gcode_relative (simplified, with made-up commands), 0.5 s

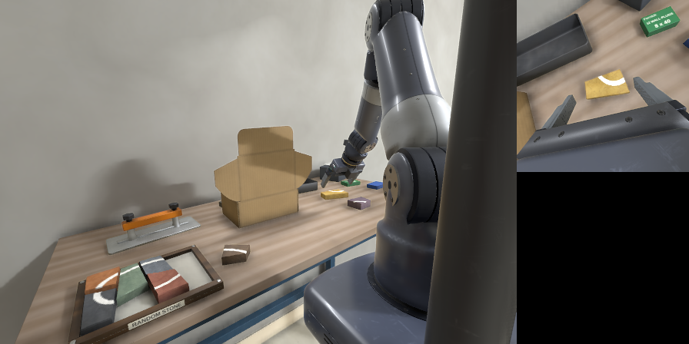R 551 -270 68, 61 -10 -79, -17 -99 0, 110. Base. Camera -143 374 322, 89 -40 -21, -41 -91 -5

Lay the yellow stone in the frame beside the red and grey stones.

G91 G1 X17.3 Y-2.2 Z-21.5
